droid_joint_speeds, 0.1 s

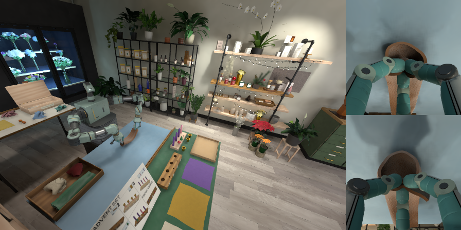R joints 90 39 -92 106 -106 83 70, 478 -101 68, -2 33 -94, -88 44 17, 5, tips 0 -11 144, 8 4 144, -10 5 144. L joints 95 46 -101 111 -102 77 72, 468 149 66, 1 -33 -95, 85 50 -17, 2, tips 0 9 145, 7 -1 144, -10 -5 145. Torso joints 285. Base. Camera 1324 -837 1039, -31 80 -51, 91 40 6

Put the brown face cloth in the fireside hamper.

[0.13, 0.03, 0.04, 0.02, 0.06, 0.13, 0.01, 1.00, 0.000, 0.000, 0.000, 0.000, 0.000, 0.000, 0.000, 0.000, 0.000, 0.15, -0.09, 0.04, -0.11, 0.10, 0.18, -0.16, 1.00, 0.000, 0.000, 0.000, 0.000, 0.000, 0.000, 0.000, 0.000, 0.000, 0.000, 0.000, 0.000, 0.00]
